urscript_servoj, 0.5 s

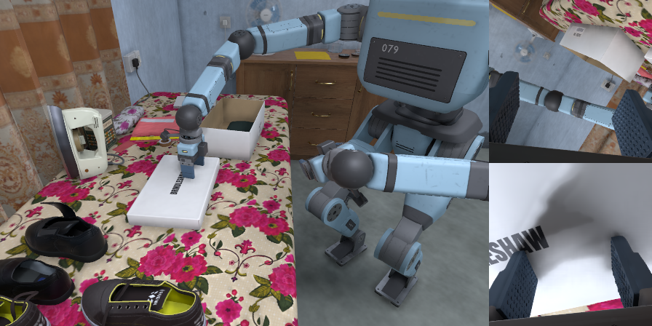R joints 80 32 -103 61 91 -70 85, 746 -317 807, 0 0 -100, -82 -58 0, 69. L joints 66 28 -73 78 -47 79 -61, 594 56 957, -52 -74 -42, 85 -39 -36, 86. Torso joints 267. Camera 1152 438 1349, -54 -66 -53, -77 63 0
servoj([1.3990, 0.5557, -1.7966, 1.0731, 1.5886, -1.2222, 1.4884]) # right
rq_move(68) # right
servoj([1.1514, 0.4893, -1.2759, 1.3692, -0.8182, 1.3838, -1.0689]) # left
rq_move(22) # left
set_torso([0.267])

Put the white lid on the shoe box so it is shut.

servoj([1.4247, 0.5827, -1.8459, 1.3166, 1.5385, -1.1982, 1.7127]) # right
servoj([1.0505, 0.5486, -1.2719, 1.3355, -0.6553, 1.2761, -0.9020]) # left
rq_move(35) # left
set_torso([0.266])
